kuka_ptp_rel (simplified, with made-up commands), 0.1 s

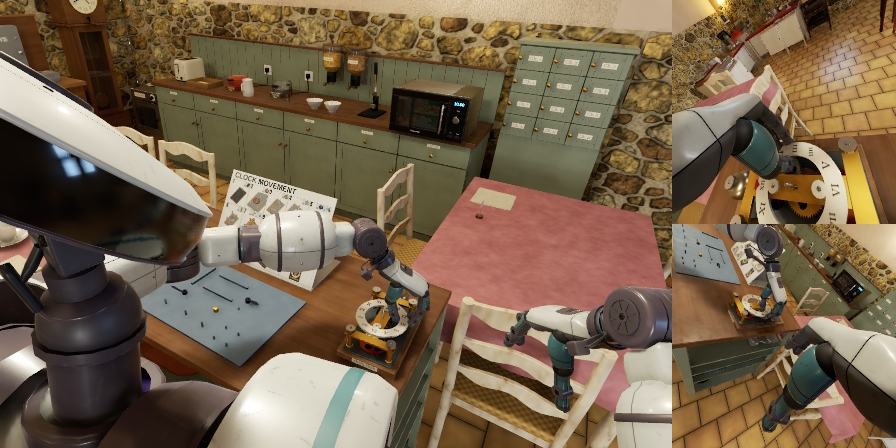R joints 10 55 26 124 75 -89 -10, 495 -456 251, 0 0 -100, 87 50 -1, 119, tips 21 -14 152, 30 130 154, 6 130 155. L joints 83 14 -82 76 83 -53 -19, 721 -197 93, -2 -1 -100, -24 97 0, 17, tips 21 -36 154, 34 -73 155, 10 -73 154. Torso joints 542. Base. Camera -108 -245 837, 83 25 -50, 30 -95 3

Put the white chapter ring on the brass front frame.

L: GRIP(22.7)
L: SET_thumb({thumb_x -0.8, thumb_y 4.3, thumb_z -0.1})
L: SET_index({index_x 0.0, index_y -4.3, index_z 0.0})
L: SET_middle({middle_x 0.0, middle_y -5.3, middle_z 0.0})
